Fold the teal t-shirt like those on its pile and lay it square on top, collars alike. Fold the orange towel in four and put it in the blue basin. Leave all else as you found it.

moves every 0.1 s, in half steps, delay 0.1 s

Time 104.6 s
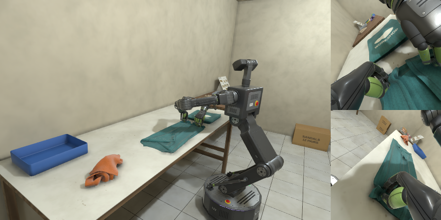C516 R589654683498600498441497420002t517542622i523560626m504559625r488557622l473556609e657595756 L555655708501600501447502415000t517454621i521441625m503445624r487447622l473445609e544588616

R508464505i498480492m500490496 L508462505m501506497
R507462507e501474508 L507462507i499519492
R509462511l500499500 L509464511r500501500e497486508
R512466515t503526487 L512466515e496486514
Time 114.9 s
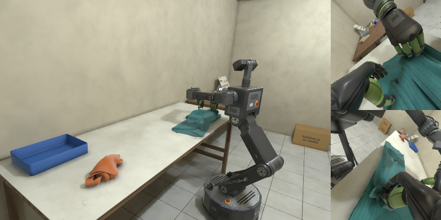C516 R639637760499600498441498419002t516542622i520560626m504557625r487553623l472553609e725586774 L602635769501600502447502416060t515491624i521416625m504416625r487415621l472413609e561581677

L500512498e502504500
L500516498e502506500
L500520498e502508500
L500524496
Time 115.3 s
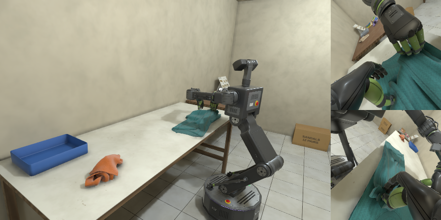C516 R639637760499600498441498419002t516542622i520560626m504557625r487553623l472553609e725586774 L602638769501600502446502416060t515491624i521416625m504416625r487415621l472413609e561582678

L500522496
L500524498
L500522498
L500518496
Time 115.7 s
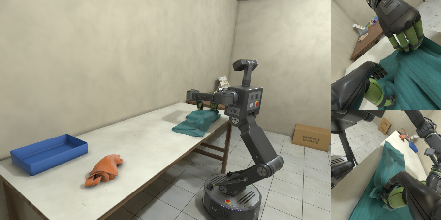C516 R639637760499600498441498419002t516542622i520560626m504557625r487553623l472553609e725586774 L602643769501600501447502416060t515491624i521416625m504416625r487415621l472413609e562585678

L500514496
L498512498
L498512498
hold
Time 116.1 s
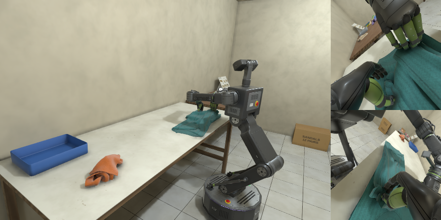C516 R639637760499600498441498419002t516542622i520560626m504557625r487553623l472553609e725586774 L602645769501600501447502416060t515491624i521416625m504416625r487415621l472413609e562586678

hold
Lt500499500
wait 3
Lt500496501i500502501m500501500r500507500l500507500
Lt500491500i500505500m500502499
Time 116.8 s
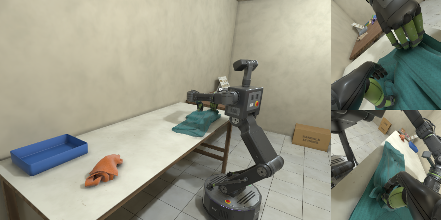C516 R639637760499600498441498419002t516542622i520560626m504557625r487553623l472553609e725587774 L602646769501600501447501415060t515491624i521416625m504416625r487415621l472413609e563586678

Lt500496500i500502500m500501500
Lt500489500i500504500m500502500
L500510496t500497500i500501500m500501500r500503500l500502500
Lt500487500i500507500m500503500
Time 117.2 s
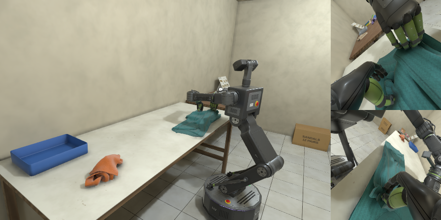C516 R639637760499600498441498419002t516542622i520560626m504557625r487553623l472553609e725587774 L602646769500600501447501415055t515490624i521420625m504418625r487422621l472420609e563586678

L500510496t500495500i500502500m500501500l500503500
Lt500485499i500506499m500503500r500502500
Lt500495500i500502500m500501500r500503500l500503500
Lt501482498i500508499m500504499r500503500
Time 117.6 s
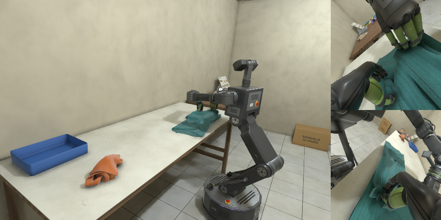C516 R639637760499600498441498419002t516542622i520560626m504557625r487553623l472553609e725587774 L601646768500600501447501415050t515488624i521426625m504421625r488425621l472423609e562586678

Lt502471495i500513498m501507499r500503500l501503500
Lt502470494i500513497m501507499
Lt503472493i500512497m500509499r500504500l500505500
Lt501489497i500507499m500507499r500507500l500508500
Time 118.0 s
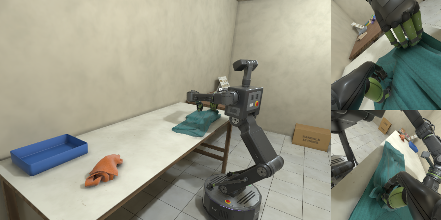C516 R639638760499600498441498419002t516542622i520560626m504557625r487553623l472553609e725587774 L601647769501600501447501415016t516464620i521438623m504427624r488428621l473426609e562586678

Lt500501501i500502501m500505500r500508500l500508500
Lt499507503i500500501m500502501r500507500l500506500
Lt499507503i500500501m500501501r500505500l500505500
Lt499507503r500504500
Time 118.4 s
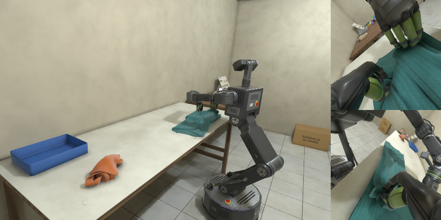C516 R639637760499600498441498419002t516542622i520560626m504557625r487553623l472553609e725586774 L602647769501600502447502416010t516462621i521441623m504433624r488437621l472435609e562587678

L498500496t499507502i500497501m500500501r500500501l500500501
Lt499510503i500492502m500497501r500494500l500494500
Lt499513503i500489502m500496501r500491500l500491500
Lt499512502i500490501m500496500r500491500l500492500
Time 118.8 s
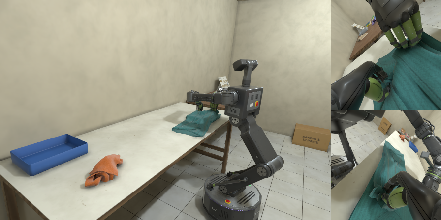C516 R639637760499600498441498419002t516542622i520560626m504557625r487553623l472553609e725586774 L602646769501600502446502416017t515466623i521437625m504432625r488436622l472434609e562587678

Lt500513502i501492500r500495500l500495500
Lt500512502
Lt500512501i500499500
Lt500506501i500504500m500503500r500502500l500502500
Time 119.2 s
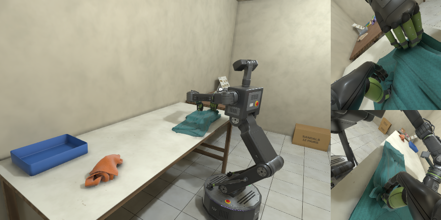C516 R639637760499600498441498419002t516542622i520560626m504557625r487553623l472553609e725587774 L602646769501600502446502416030t515473624i521428625m504429625r487429622l472427609e562587678

Lt500496500i500502500m500501500r500505500l500505500
Lt501487498i500505499m500503499
Lt502479495i499508498m500504499
Lt501482495r500502500
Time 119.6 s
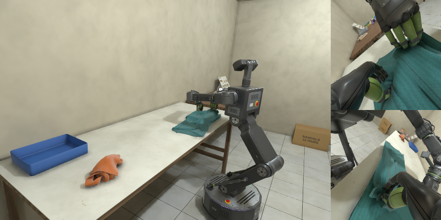C516 R639637760499600498441498419002t516542622i520560626m504557625r487553623l472553609e725587774 L601646768501600501447502415018t516466623i521433624m504432624r488434622l472432609e562587678

Lt502483494i500508498m500505499r500502500l500502500
L500498498t501491497m500504499r500503500l500503500
Lt501487495i500509498m500506499r500503500l500503500
Lm500505499l501503500
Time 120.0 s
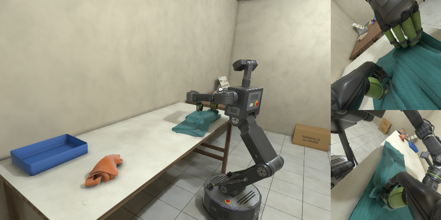C516 R639638760499600498441498419002t516542622i520560626m504557625r487553623l472553609e725587774 L601647769501600501447502416003t517455620i521438623m504436624r488436622l472434609e562587678

Lt501487494i499510497m500506498r500502500l501503500
Lt502484492i499512496m500507498r500503500l500503500
Lt502483492i500513496m500507498
L500498496t502482491m500507498r500502500l500502500
Lt502481490i500514495m501508497r500502500
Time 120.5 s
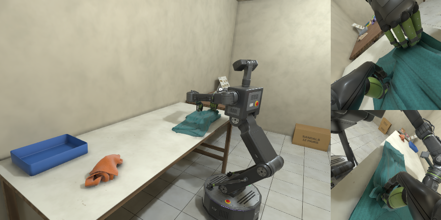C516 R639637760499600498441498419002t516542622i520560626m504557625r487553623l472553609e725587774 L602647768501600502446502416001t516454620i520439624m504438624r488440622l472438609e562587678

Lt502480490l500502500
Lm501508497r500502500
Li499515495m500509497
Ll500501500
hold
Lt502479489i499516494r500501500l500501500
Lm501509496
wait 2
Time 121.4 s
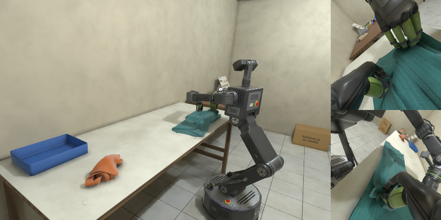C516 R639637760499600498441498419002t516542622i520560626m504557625r487553623l472553609e725586774 L602646768501600502446502416000t517454621i521439625m504439625r488443622l472441609e562587677

L498494498
R500496496 L498490498
R498494496 L498482498l500501500
R498492496 L498474500
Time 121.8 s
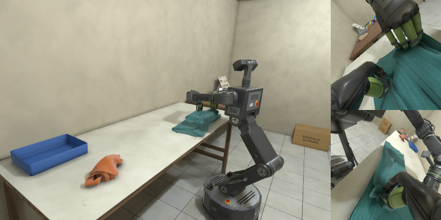C516 R639637760499600498441498419002t516542622i520560626m504557625r487553623l472553609e725586774 L601645768501600501446502416000t517454621i521439625m505439625r488443622l472441609e562586677

R498490496 L496470502
R499490494 L496468504
R499490494 L495466506
R499488494 L495468506
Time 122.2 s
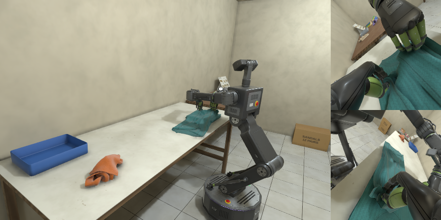C516 R639636760499600498441498419002t516542622i520560626m504557625r487553623l472553609e725586774 L600638770501600502446502416000t517454621i521439625m505439625r488443622l472442609e562583678

R499486494 L493470505
R498486496 L493472505e505484509
R496486496 L493472507e505480507
R497486494 L493474509502498500500e506490505
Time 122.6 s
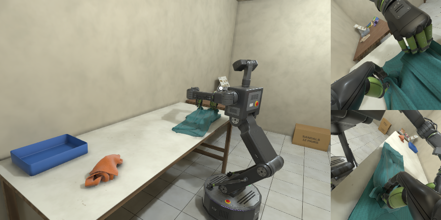C516 R638633759499600498441498419002t516542622i520560626m504557625r487553623l472553609e725585774 L599633771501600501447502416000t517454621i521439625m505439625r488443622l472442609e562581679

R499484494 L491474511500496500500e509492511
R497484494 L489476513500496500500
R499486494 L490480515500496500500
R497480494 L490472519502496500500
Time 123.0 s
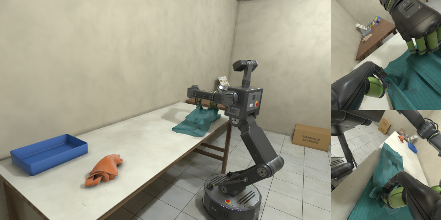C516 R638630758499600498441498419002t516542622i520560626m504557625r487553623l472553609e724585774 L597628775501600502449502414000t517454621i521439625m505439625r488443622l472442609e564578681

R497482494 L490478519500496500500
R497480494 L488480521500496500500
R499482494 L488482521
R499484494 L488484519502498500500
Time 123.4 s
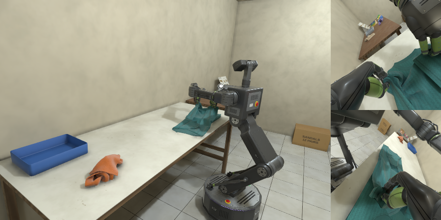C516 R637627758499600498441498419002t516542622i520560626m504557625r487553623l472553609e724584774 L594624780501600502451502413000t517454621i521439625m505439625r488443622l472442609e567577684

R499488494e496488502 L493488513
R499490494e500490500 L495490508500498500500
L498494502
hold
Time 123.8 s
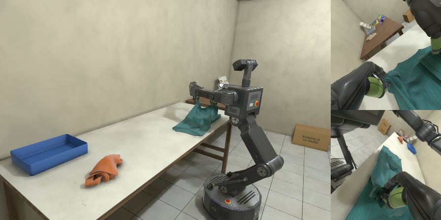C516 R637625757499600499441498419002t516542622i520560626m504557625r487553623l472553609e723582774 L593622783501600502452502412000t517454621i521439625m505439625r488443622l472442609e570575687

hold
L500496498
hold
hold
hold
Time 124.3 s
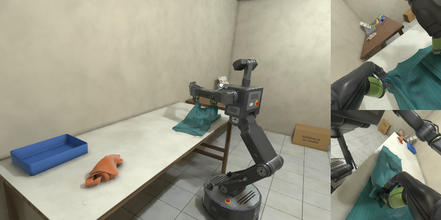C516 R637625757499600498441498419002t516542622i520560626m504557625r487553623l472553609e723582774 L593623783501600502452502412000t517454621i521439625m505439625r488443622l472442609e570575687

R498496496
R496496496
hold
hold
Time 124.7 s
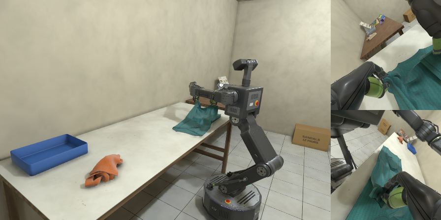C516 R637625757499600498441498419002t516542622i520560626m504557625r487553623l472553609e723582774 L593622783501600502452502412000t517454621i521439625m505439625r488443622l472442609e570575687

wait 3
R502498500 L502498500500498500500
R504498502 L505498507
R505498507 L509496513500496500500
R505498511 L510496517502494500500
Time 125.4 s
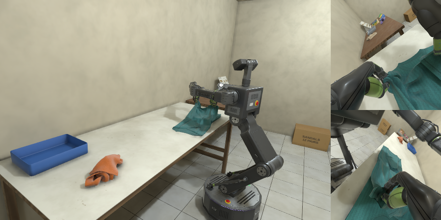C516 R637625758499600498441498419002t516542622i520560626m504557625r487553623l472553609e723582774 L593623785501600502453502412000t517454621i521439625m505439625r488443622l472442609e573575689

R507498513 L512496519502492500500
R507498513 L514498522500492500500
R509498513 L516498520500492500500
R509498513 L516498518502492500500
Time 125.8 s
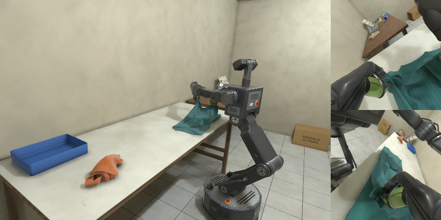C516 R638625761499600498441498419002t516542622i520560626m504557625r487553623l472553609e725582774 L596622790501600502458502409000t516454621i521439625m505439625r488443622l472442609e578575693

R509498511 L516498516502494500500
R507500509 L517500514502496498500
R507504509 L517504512504496498500
R507510509 L519510510504496498500
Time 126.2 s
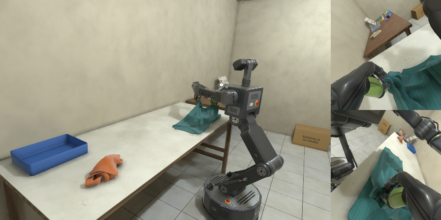C516 R640625764499600498441498419002t516542622i520560626m504557625r487553623l472553609e725582774 L599623793501600503462503408000t516454621i521439625m505439625r488443622l472442609e582575695

R507514509 L519514508504498498500
R507518507 L519518508506498499500
R506520505 L517518506506498499500
R504518504 L516518502504498498500
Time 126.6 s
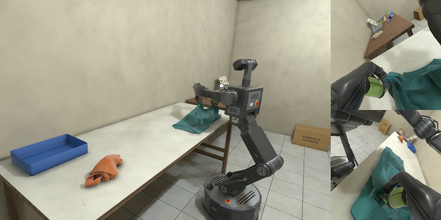C516 R642629766499600498441498419002t516542622i520560626m504557625r487553623l472553609e727583773 L604626796502600506464507407000t516454621i521439625m505439625r488443622l472442609e584578696

R504512502 L510512499
R502508500 L508508499502498500500
hold
R500500498 L500500496
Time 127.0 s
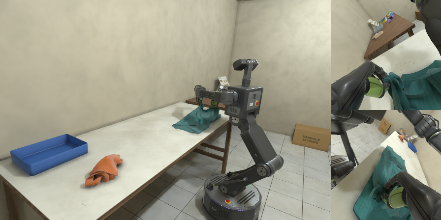C516 R642632767499600498441498419002t516542622i520560626m504557625r487553623l472553609e727585773 L607630797503600508465509407000t516454621i521439625m505439625r488443622l472442609e584580696

hold
hold
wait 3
R500500498 L500500496
R500504496 L500504496
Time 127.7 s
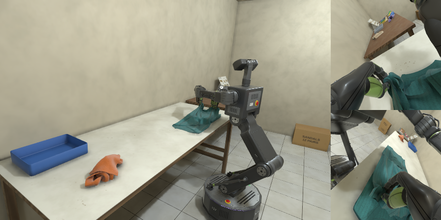C516 R643633767499600498441498419002t516542622i520560626m504557625r487553623l472553609e727585773 L606630797503600508465509407000t516454621i521439625m505439625r488443622l472442609e584580696

R500512496 L500510496
R500516496 L502516496
R501518494 L502520496
R501520494 L500520496
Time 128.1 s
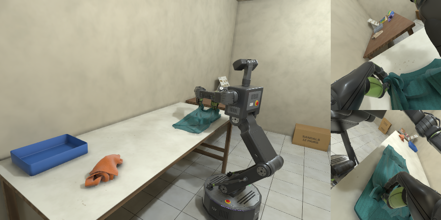C516 R643636767499600498441498419002t516542622i520560626m504557625r487553623l472553609e727586773 L607633797503600508465509407000t516454621i521439625m505439625r488443622l472442609e584581696

R501522494 L500522496
R499524494 L500522496
R499524494 L501522494
R501522494e502502500 L501522494
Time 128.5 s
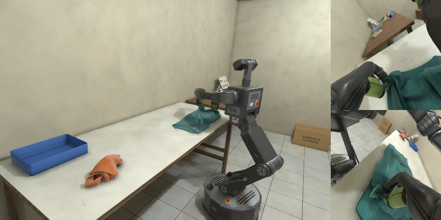C516 R643641766499600498441498419002t516542622i520560626m504557625r487553623l472553609e727588773 L607639797503600508465509407000t516453621i521439625m505439625r488443622l472442609e585585696

R501520494 L500520496e508508503
R500516496 L500516496
R500514496 L502508496
R500510496 L502510496
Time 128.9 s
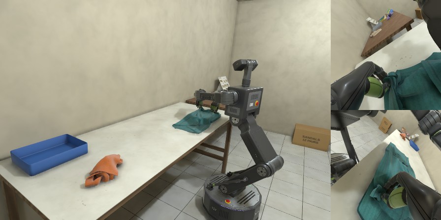C516 R643645766498600498441498419002t516542622i520560626m504557625r487553622l472553609e727589773 L607643797503600508465509407000t516453621i521439625m505439625r488443622l472442609e586587696

R502508496
hold
hold
R502508498t503527487 Lt502481490m500509497
R504508500t502519492i501484494m500493497r500500499l500502500 L500498498t502482491i500515495m500508497
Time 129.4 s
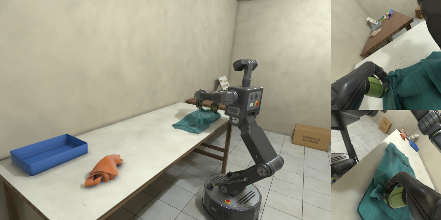C516 R643645766498600498441497420002t516542622i520560626m504557625r487553622l472553609e727589773 L607644797503600508465509407000t516453621i521439625m505439625r488443622l472442609e586587697

R504508500t500505499i501492498m500498499r500504499l500506500 L502498500498500500500t501489495i500512497m500507498l500499500
R506508503t499491502i501501499m500504500r500507499l500509500 Lt499504501i500504499m500501499r500496500l500495500
Rt498490502i500502499m500505500r501509500l500508500 L502500500t498514503i500499500m500498500r500494500l500493500
R506506503t498488501i500503499m500506500r500507500l500507500 Lt498517503i500496500m500495500r500492500l500493500
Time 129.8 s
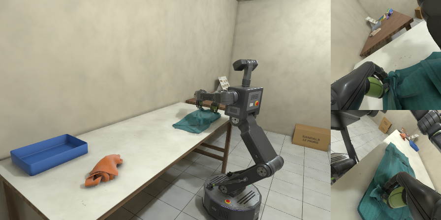C516 R643645766498600498441497419006t516539623i521561626m504559625r487558621l472560609e727589773 L607644797503600507465508407001t516456621i521440625m504440625r488442622l472439609e588587697

R506504503t498487501i500504499m500507500r500506500l500505500 L502498500t499518503i500493501m499494501r500494500l500494500
R506504503t499484501i500505500m500508500r500505500l500506500 Li500494500m500495500r500494500l501495500
R506504503t499485501i500505500m500508501r500504500 L502498498498500502500t500505500i500496500m500496500r500496500l501495500
R506504503t499484501i500507501m500509501r500505500l500505500 L500498498t500503500i500495500m500496500r500495500l500495500
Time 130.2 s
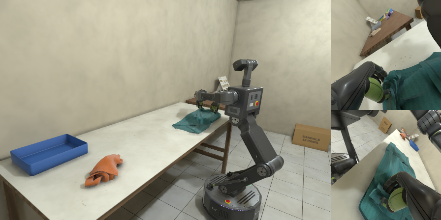C516 R644646767498600498441497419021t515530623i521566625m504566624r487566621l472568609e728589772 L608644798503600507465508406026t515475625i521434625m504433625r488433622l472432609e589588698

R506502503t499486501m500507501 L500498500m500496500r500496500l500495500
R506502503t500485500i500508500m500508500r500505500l500505500 L500498500t500505500i500495500m500495500r500495500l500495500
R504502502t500488500i500507500m500507500 L502498500i500496500m500496500r500496500l500496500
R504502500t501489500i501509500m500508500r500505500l500505500 Lt500505500i500496500m500496500r500495500l500496500
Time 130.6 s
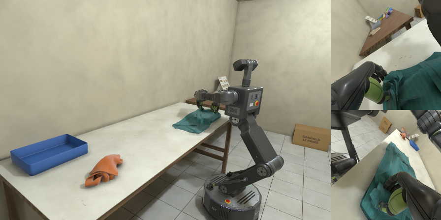C516 R644646768498600498441498420041t514517624i521572625m504574625r487571621l472573609e728589772 L608645799502600506465507406035t515478624i521428625m504428625r487428622l473426609e591588699

R504502500 L500498498498500500500t500504500i500496500m500496500r500496500l500496500
R504500500t501496500i501505500m500505500r500499500l500499500 L500498498t500505500i500495500m500495500r500495500l500495500
Rt500506501i500501501m500500501r500503500l500503500 Lt500505500i500495500m500495500r500496500l500496500
R502500498t501511500i500497500r500499500l500499500 L502498496i500497500m500497500l500497500
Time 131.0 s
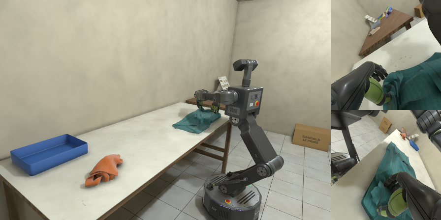C516 R645646769498600498441498420054t515509624i521578625m504579624r487573621l472575609e729589772 L608645799502600505465506406045t514483624i521423625m504423625r487422622l472420610e593588700

Rt501520498i500492499m500496500
Rt502526495i500487498m500493499r500497500l500497500
Rt501516497i500489499r500496500l500497500
Rt500505500i500494500m500495500r500495500l500495500 L500496498
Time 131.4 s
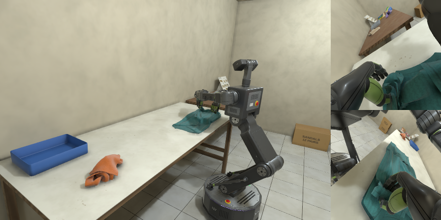C516 R645646769498600498441497419025t516532622i521569624m504574624r487573621l472575609e729589772 L608645799502600505465506406049t514485624i521421625m504421625r487421622l472418610e594588700

Rt499497501i500497500m500496500r500494500l500493500
Rt499495502r500494500
R500500500t499495501i500498500l501496500
Rt499495501r500497500
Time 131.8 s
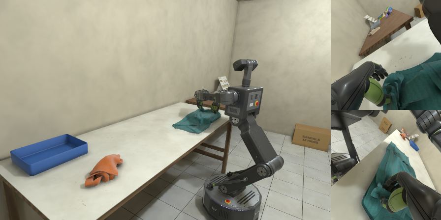C516 R645646769498600498441497419023t516530623i521568625m504570624r487565622l472567609e729589772 L608645799502600505465506406050t514485624i521421625m504421625r487421622l472418610e594588700

Rt500496501m500499501l500498500
Rt500496501i500499500l500499500 Li500499500r500499500
R500494498t500496501i500501500m500501501r500502500l500502500 L500492496
R500484498t500496500i500503500m500502500r500505500l500506500 L500484496t501502500m500499500r500499500l500499500
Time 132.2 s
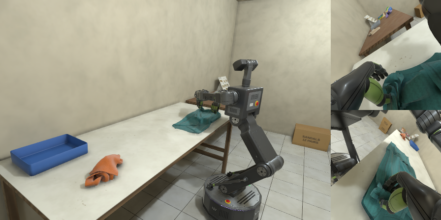C516 R645646769498600498441497419027t515526624i521568625m504570625r487564622l472566609e729589772 L608645799502600505465506406050t514485624i521421625m504421625r487420622l472418610e594588700

R500472498t500489500i500510500m500509500r500511500l500513500 L498474496i500499500r500499500
R500460498t500496500i500505500m500503500r500508500l500508500 L497464494t500502500i500498500m500498500r500498500l500498500
R500454496t500490500i500510500m500509500r500511500l500512500 L499458492
R498452496t500497500i500503500m500503500r500505500l500504500 L499456492t500501500
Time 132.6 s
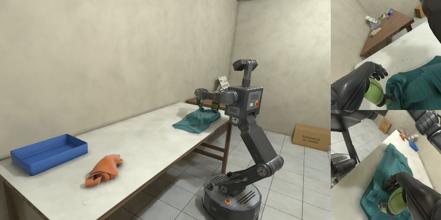C516 R646639769499600498441498419041t515519624i521575625m504575625r487574622l472577609e729587772 L608639799502600505465506406053t515487624i521419625m504419625r487419622l472417610e592585700

R499456494t500494500i500506500m500506500r500507500l500506500 L495460491500502500500
R497462492 L493464487498504502500
R494466485 L492466483498506502500
R488468477 L486468478
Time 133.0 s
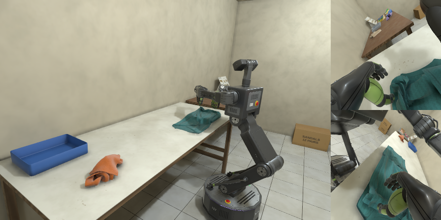C516 R645631768499600499441498419053t515513624i521581625m504581625r487582622l472584610e729584773 L607631798501600504463504407054t515488624i521418625m504419625r487418622l472416610e589581699

R484468466 L481470472500504500500e465478486
R480470460e487486505 L478470465498506500500
R477474453 L474474461498506500500
R475478449 L470476459498506500500
